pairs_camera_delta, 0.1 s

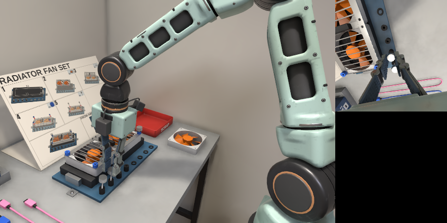R -155 150 663, -15 88 44, 89 32 -34, 19. Base. Camera 505, 9 -90 -42

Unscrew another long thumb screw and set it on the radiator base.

position x=+0 y=+0 z=+0 grip=+10
